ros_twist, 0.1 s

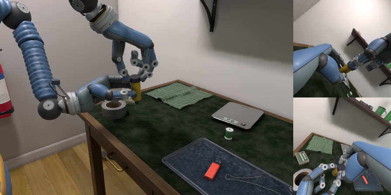R 651 -44 237, 11 6 -99, 86 -50 7, 32, tips 26 45 197, 42 103 199, 11 103 199, -19 69 90. L 653 -29 172, 51 -86 -1, -85 -50 -14, 30, tips 27 -46 198, 42 -101 200, 11 -101 199, -19 -69 90. Camera 94 -585 482, 69 60 -40, 65 -76 0

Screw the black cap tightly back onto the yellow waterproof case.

right_twist: {linear: {x: 0.001, y: 0.006, z: 0.008}, angular: {x: 0.21, y: 0.07, z: -1.96}}
right_gripper: {position: 0.017}
right_thumb: {thumb_x: 0.000, thumb_y: 0.000, thumb_z: 0.000}
right_index: {index_x: 0.000, index_y: 0.000, index_z: 0.000}
right_middle: {middle_x: 0.000, middle_y: 0.000, middle_z: 0.000}
right_ring: {ring_x: 0.000, ring_y: 0.000, ring_z: 0.000}
left_twist: {linear: {x: 0.000, y: 0.005, z: 0.000}, angular: {x: 0.00, y: 0.00, z: 0.00}}
left_gripper: {position: 0.015}
left_thumb: {thumb_x: 0.000, thumb_y: 0.000, thumb_z: 0.000}
left_index: {index_x: 0.000, index_y: 0.000, index_z: 0.000}
left_middle: {middle_x: 0.000, middle_y: 0.000, middle_z: 0.000}
left_ring: {ring_x: 0.000, ring_y: 0.000, ring_z: 0.000}
